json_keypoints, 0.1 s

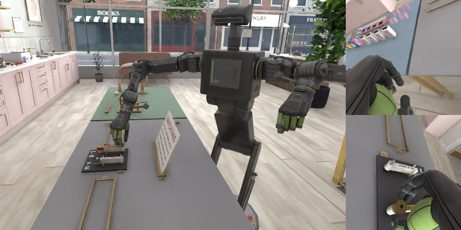R 515 -318 67, 0 -1 -100, 97 24 0, 33, tips 15 23 125, 23 71 125, 6 71 125, -10 40 66, -22 39 60. L 429 370 267, 1 0 -100, -98 19 -1, 8, tips 17 -30 107, 18 -64 108, 7 -43 74, -10 -40 66, -22 -39 60. Base. Camera 1218 489 561, -77 -56 -32, -59 81 2
{"right": {"points": [514.9, -317.5, 186.6, 489.0, -324.6, 66.7, 540.3, -311.7, 66.5], "thumb": [14.8, 22.9, 124.7], "index": [23.4, 70.9, 125.1], "middle": [6.4, 70.6, 125.3], "ring": [-9.9, 40.0, 65.9], "little": [-21.6, 38.8, 59.7]}, "left": {"points": [427.8, 369.8, 386.6, 414.8, 373.0, 266.5, 442.7, 367.5, 266.7], "thumb": [17.2, -30.0, 106.5], "index": [17.6, -63.7, 108.0], "middle": [6.7, -43.2, 73.5], "ring": [-10.1, -40.3, 66.2], "little": [-21.6, -39.1, 59.8]}, "base": [0.0, 0.0, 0.000]}

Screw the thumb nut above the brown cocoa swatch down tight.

{"right": {"points": [515.1, -317.9, 187.5, 491.5, -330.9, 67.7, 538.3, -306.4, 67.4], "thumb": [15.4, 22.3, 124.6], "index": [23.4, 71.0, 125.1], "middle": [6.4, 70.5, 125.3], "little": [-20.9, 39.0, 59.4]}, "left": {"points": [427.6, 370.0, 386.5, 414.7, 373.2, 266.4, 442.5, 367.7, 266.6], "thumb": [17.2, -30.1, 106.7], "index": [17.5, -63.6, 107.9], "middle": [6.6, -43.6, 73.2], "ring": [-10.1, -40.4, 66.2], "little": [-21.0, -39.6, 59.3]}}
